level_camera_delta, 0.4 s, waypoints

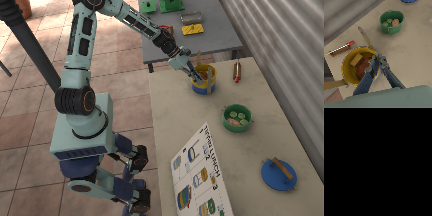R 86 843 850, 59 76 -28, -42 -1 -91, 6. Base. Camera 945, -9 77 63, 99 12 0

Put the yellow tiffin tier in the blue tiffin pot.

R500499500500500500517 B500500500
